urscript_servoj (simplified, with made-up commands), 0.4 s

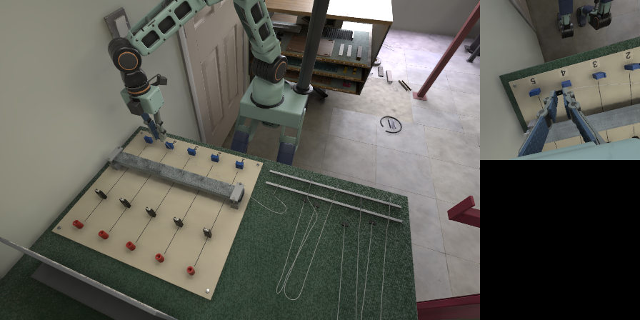R joints 21 22 -16 94 7 66 -39, 442 -270 76, -1 1 -100, -1 100 1, 15. Torso joints 236. Base. Camera 873 201 644, -58 -23 -78, -35 94 -2
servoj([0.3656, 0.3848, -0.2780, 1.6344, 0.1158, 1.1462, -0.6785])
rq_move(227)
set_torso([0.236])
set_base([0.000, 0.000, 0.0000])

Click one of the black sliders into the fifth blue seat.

servoj([0.4789, 0.4793, -0.2913, 1.5312, 0.1433, 1.1537, -0.8027])
rq_move(255)
set_base([0.000, 0.000, 0.0001])
